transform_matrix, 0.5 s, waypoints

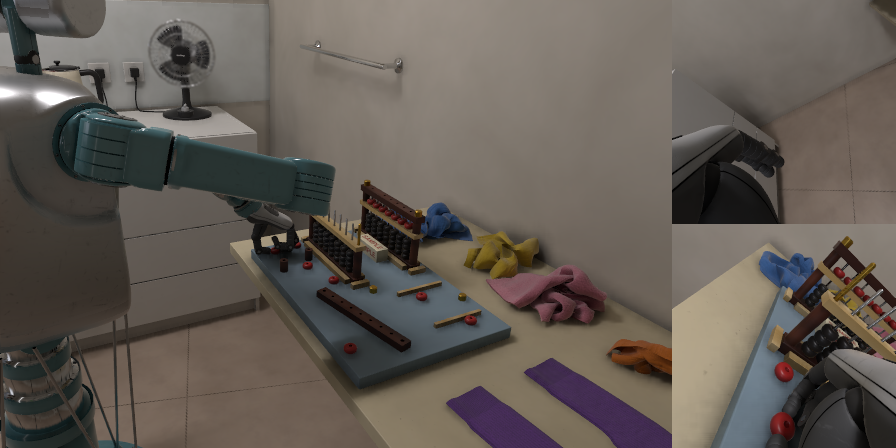R 466 -203 820, 0 0 -100, 78 -63 0, 10, tips 17 28 106, 18 63 108, 7 44 72. L 317 345 825, -14 -1 -99, -99 0 14, 96, tips 15 12 123, 21 -106 124, 4 -106 125. Base. Camera -330 -959 1385, 74 54 -40, 61 -79 4
right matrix: 0.630 0.777 0.004 0.466 0.777 -0.630 0.001 -0.203 0.003 0.002 -1.000 0.820; gripper: 0.010; thumb: 0.017 0.028 0.106; index: 0.018 0.063 0.108; middle: 0.007 0.044 0.072
left matrix: 0.001 -0.990 -0.139 0.317 -1.000 -0.001 -0.005 0.345 0.005 0.139 -0.990 0.825; gripper: 0.096; thumb: 0.015 0.012 0.123; index: 0.021 -0.106 0.124; middle: 0.004 -0.106 0.125
base: 0.000 0.000 0.000

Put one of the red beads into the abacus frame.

right matrix: 0.562 0.827 0.005 0.476 0.827 -0.562 0.002 -0.209 0.004 0.003 -1.000 0.894; gripper: 0.000; thumb: 0.017 0.033 0.104; index: 0.019 0.056 0.106; middle: 0.007 0.044 0.067
left matrix: 0.001 -0.990 -0.139 0.318 -1.000 -0.001 -0.005 0.345 0.005 0.139 -0.990 0.825
